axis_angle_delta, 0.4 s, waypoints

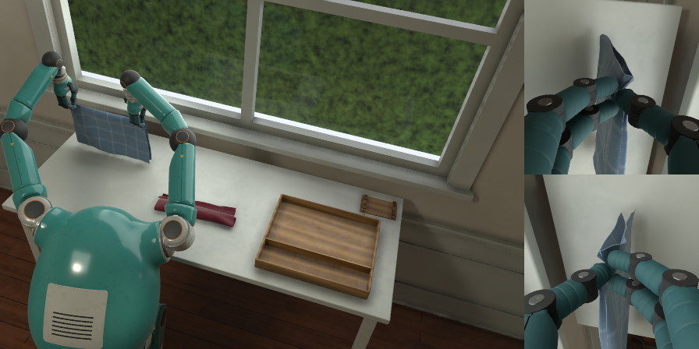R 612 32 240, 26 0 -97, -95 18 -25, 0, tips 0 -9 145, 12 5 147, -12 2 147. L 666 335 239, 23 -3 -97, 96 -19 23, 0, tips 0 12 145, 12 -3 146, -12 -1 147. Base. Camera -901 -523 1403, 74 3 -67, 11 -99 8

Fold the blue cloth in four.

right position: 1.0 -0.1 0.9; rotation: 0.06 -1.00 0.01 1.7; gripper: 0.1; thumb: 0.0 1.1 -0.5; index: 0.0 -0.9 -0.4; middle: 0.0 -0.9 -0.4
left position: 1.0 -0.1 0.9; rotation: 0.01 -0.98 0.20 0.9; thumb: 0.0 -1.2 -0.6; index: 0.0 0.8 -0.4; middle: 0.0 1.0 -0.5
base: 0.0 0.0 0.0
